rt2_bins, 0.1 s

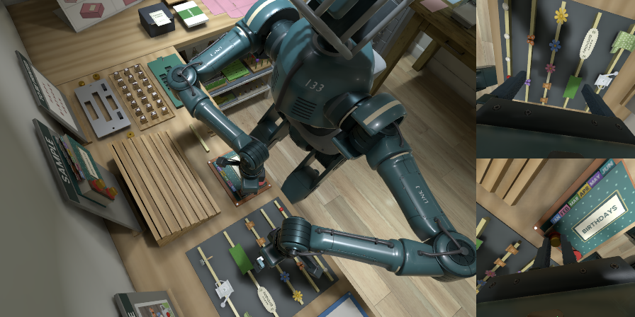R 308 97 55, 0 1 -100, -53 -85 0, 20. L 369 322 111, 0 0 -100, 100 -1 0, 110. Base. Camera 609 367 936, -33 -37 -87, -83 55 9

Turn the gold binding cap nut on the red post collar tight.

0 128 128 128 128 128 111 230 128 128 128 128 128 128 0 128 128 128
